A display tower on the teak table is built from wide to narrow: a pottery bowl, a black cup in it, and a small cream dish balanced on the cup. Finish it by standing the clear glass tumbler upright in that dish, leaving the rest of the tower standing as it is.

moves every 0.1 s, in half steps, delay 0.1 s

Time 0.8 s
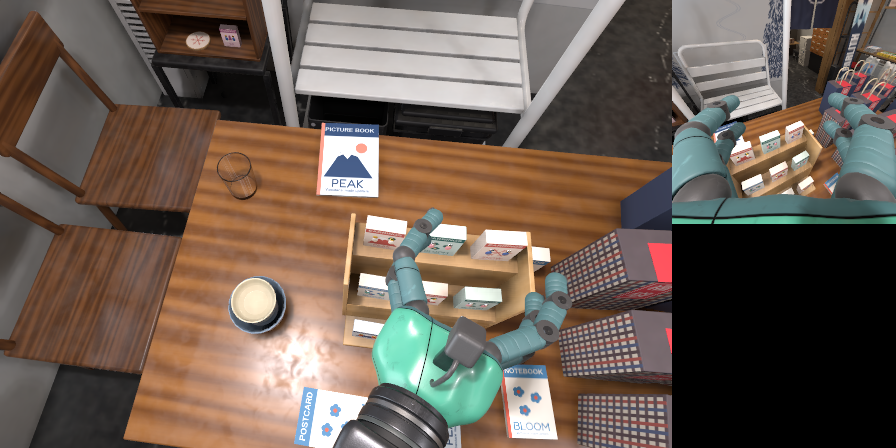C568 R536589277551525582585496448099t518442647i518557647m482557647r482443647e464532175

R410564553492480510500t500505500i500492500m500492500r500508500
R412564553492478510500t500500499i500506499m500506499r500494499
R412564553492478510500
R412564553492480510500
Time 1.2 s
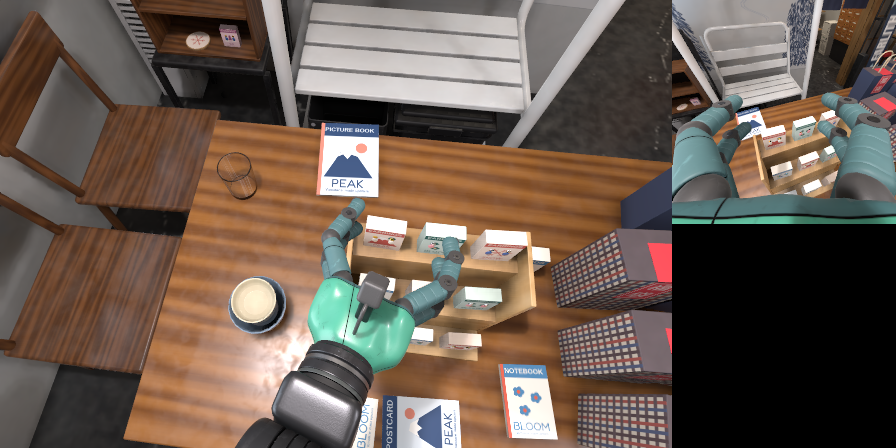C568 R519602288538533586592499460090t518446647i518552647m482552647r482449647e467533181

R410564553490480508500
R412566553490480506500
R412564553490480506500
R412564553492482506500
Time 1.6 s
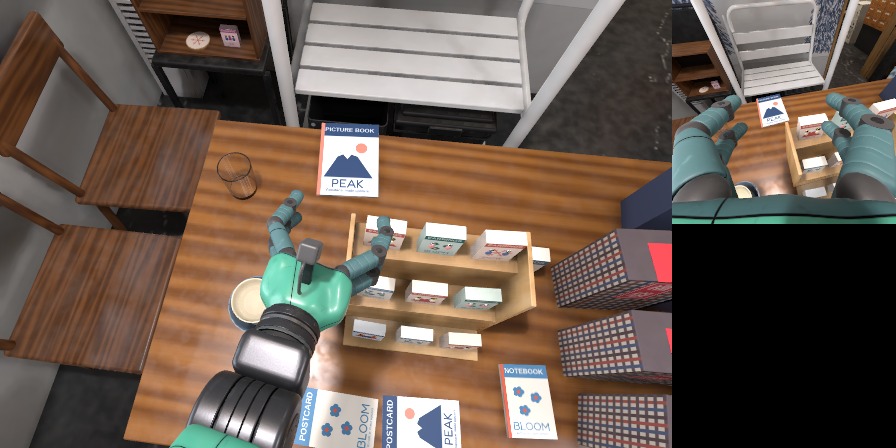C568 R502614298526540588596501472094t518445647i518555646m482555646r482445646e469534192

R412564553492482504500
R412566551492482504500
R414566553492484502500
R414564553494484502500
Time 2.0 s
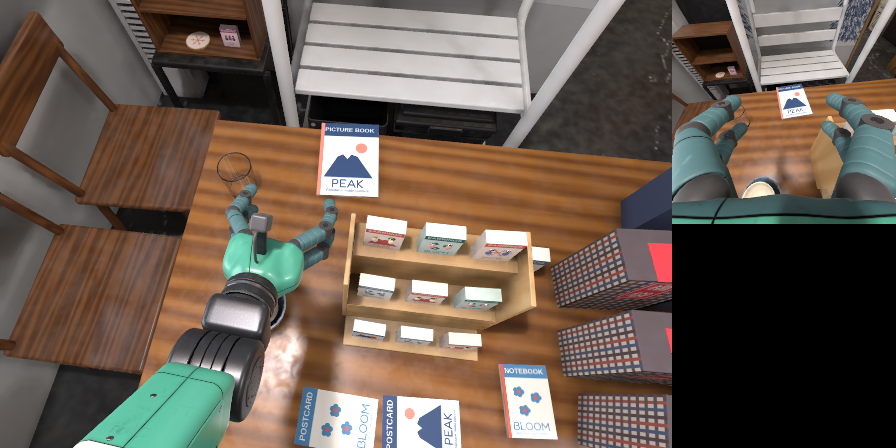C568 R485627308514545588598502483095t518445647i518555646m482555646r482445646e468538206

R414568553494486502500
R418570553494486502500
R420574553494488500500
R422576552494488500500
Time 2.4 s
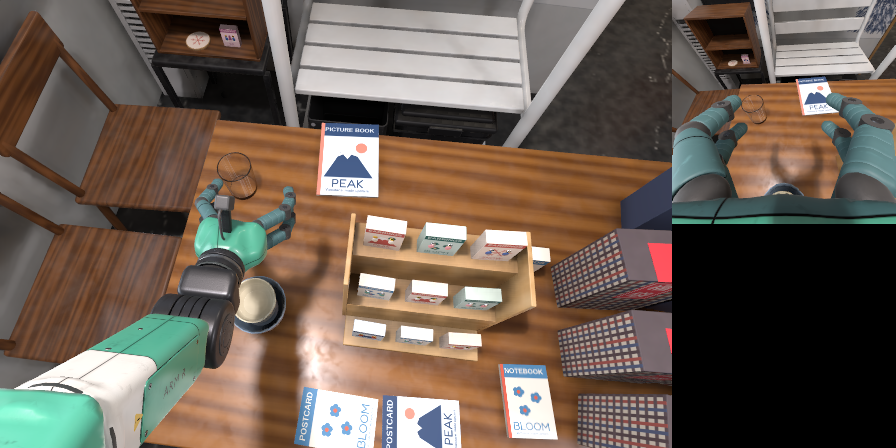C568 R469640319506549587600502491095t518445647i518555646m482555646r482445646e464545221

R426582552496490500500
R432586554496492500500
R440592552496494498500
R446596550
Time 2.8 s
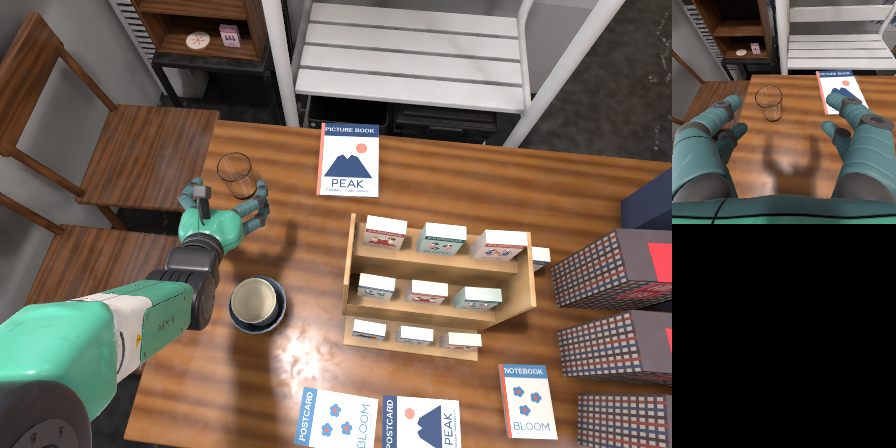C568 R455656329501552586600502497095t518445647i518555646m482555646r482445646e458556236

R456598547498498498500
R469596543498500498500
R483580531
R493558522
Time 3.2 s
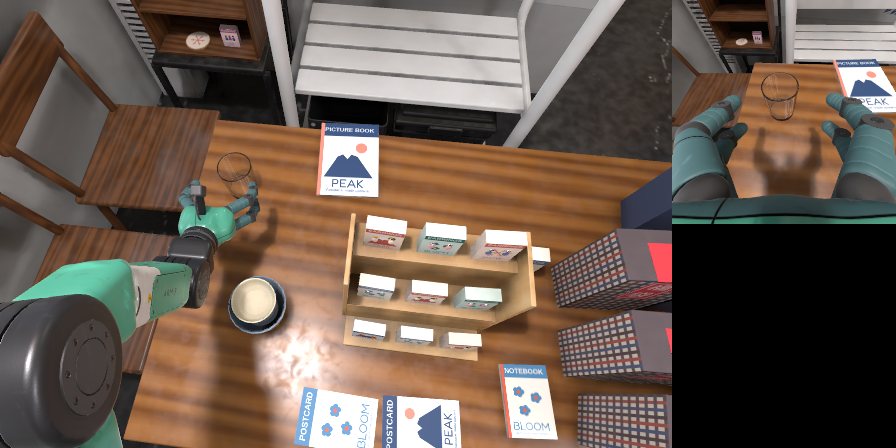C568 R447674338502553585600500498095t518445647i518555646m482555646r482445646e451571250

R500530512500502500500
R500514504
hold
hold
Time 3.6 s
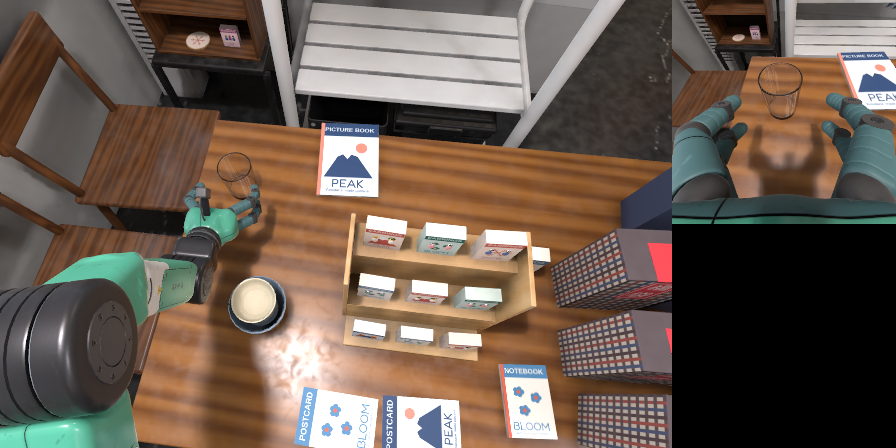C568 R447680340502553584600500497095t518445647i518555646m482555646r482445646e450578255

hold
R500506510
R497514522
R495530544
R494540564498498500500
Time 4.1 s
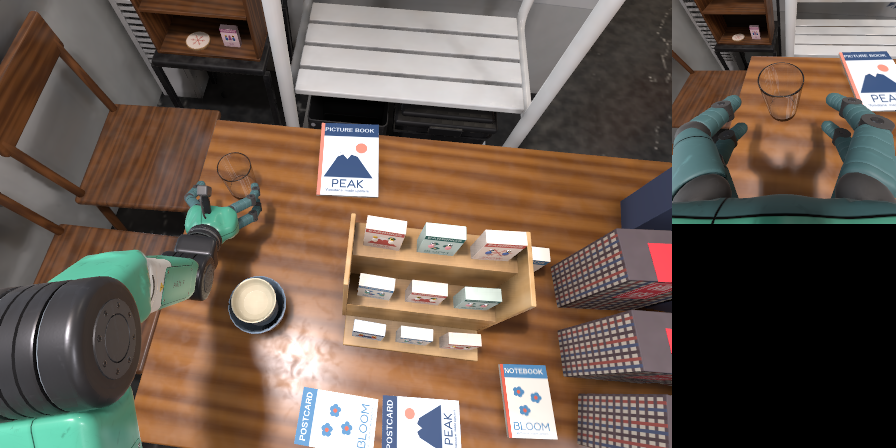C568 R446682343502554584600500497095t518445647i518555646m482555646r482445646e450580256

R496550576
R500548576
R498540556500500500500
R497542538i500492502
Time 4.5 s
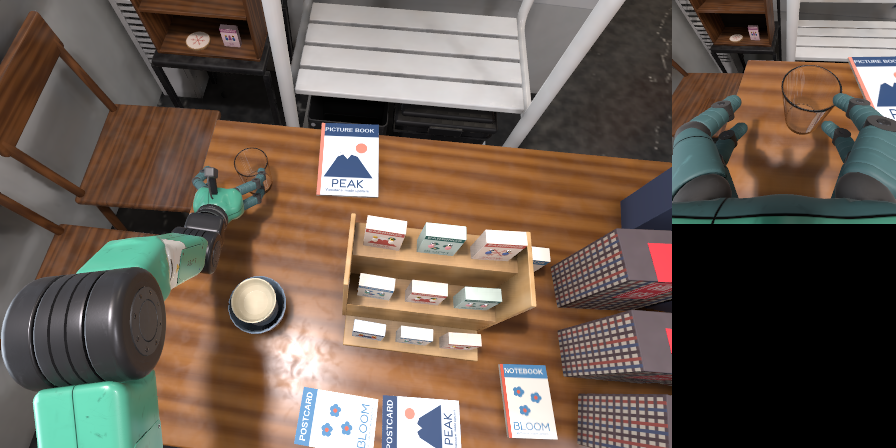C568 R446688356503553585600499497103t518445647i518564644m482555646r482445646e450591261

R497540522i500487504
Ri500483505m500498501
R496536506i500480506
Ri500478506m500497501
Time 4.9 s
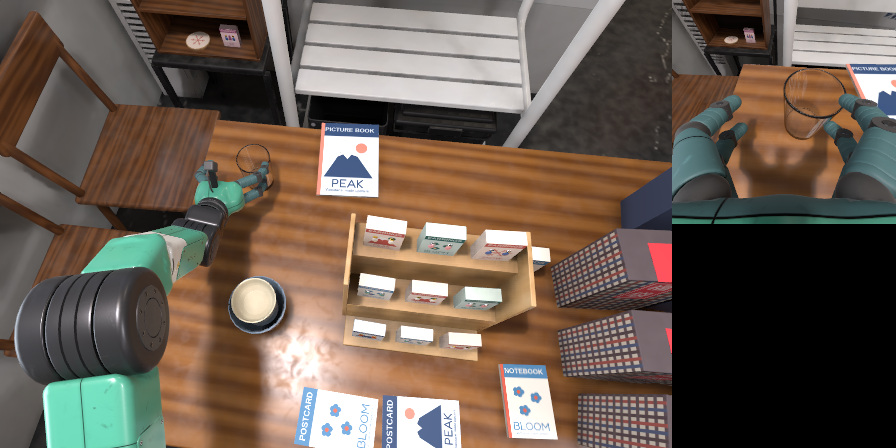C568 R447689359506551586600495496107t518445647i518568643m482558646r482445646e449595263

Ri500475506
Ri500473506m500496501
Ri500471505
R494536504i500469505
R494534504i500468504
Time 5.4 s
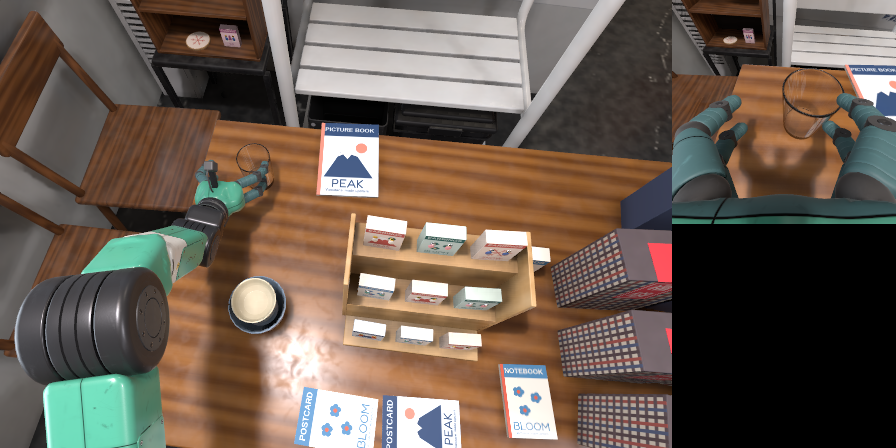C568 R447688359507551586600494496105t518445647i518565645m482556647r482445646e449595263

R498526502i500466504m500497500
R502516500i500465503m500498500
R508498498i500465503m500499500
R514484494i500466502m500502500
R524480489i500471500
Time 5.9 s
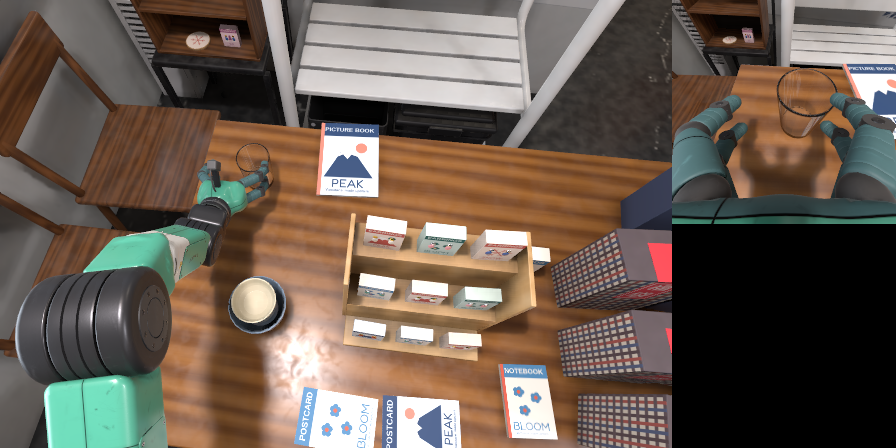C568 R449687359506552585600496496095t518445647i518556647m482553647r482445646e450593263

R535482481i500484499
R533490481i500502500
R526500485i500521500
R514502490i500524499
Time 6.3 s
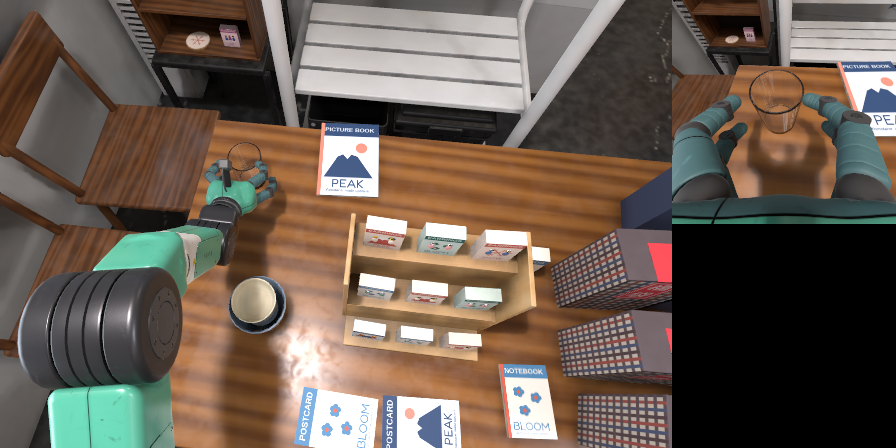C568 R454685356502554584600499498069t518445647i518530648m482555647r482445646e455589261

Ri500519498
R504500498i500510498
Ri500505499
hold
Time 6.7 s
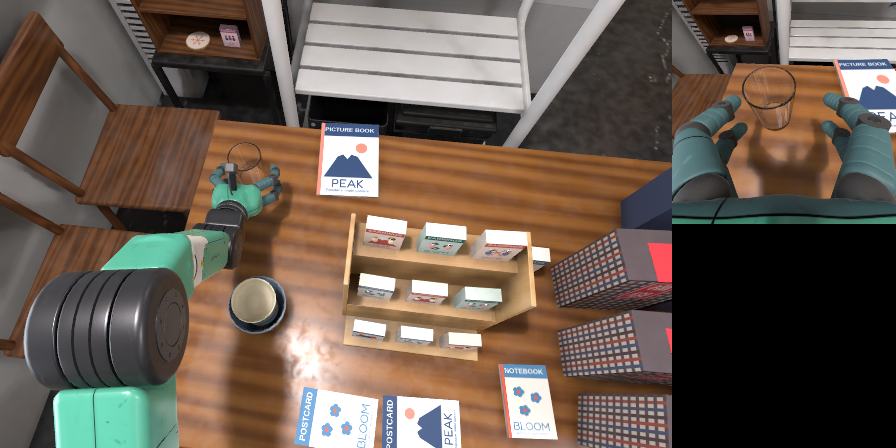C568 R456685355502554584600500498093t518445647i518553647m482555647r482445646e457588261

hold
hold
R490502500
R482504501
R474514515
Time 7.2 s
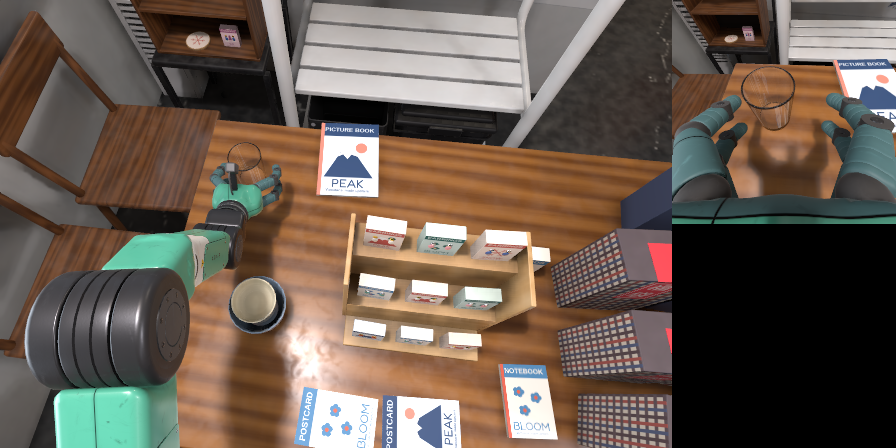C568 R456685355502554584600500498095t518445647i518555646m482555647r482445646e457588261

R473526533
R480536547
R492536552
R501528542
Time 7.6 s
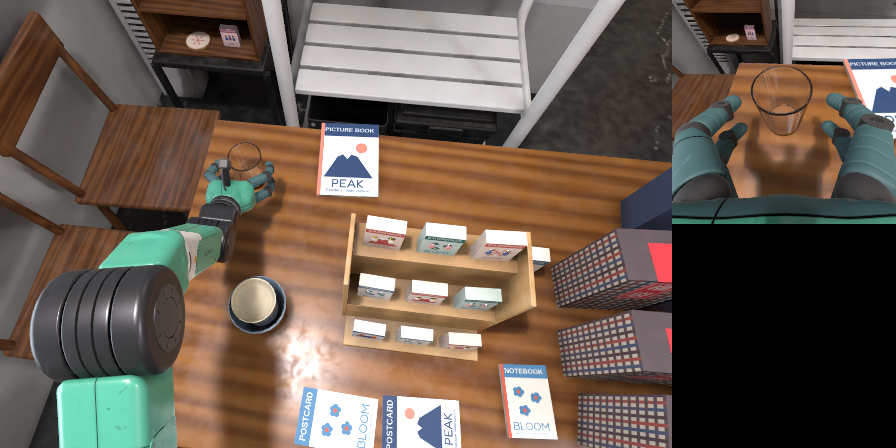C568 R451689360502554584600500498095t518445647i518555646m482555647r482445646e454594263

R503518530
R500510514
R500504506
hold
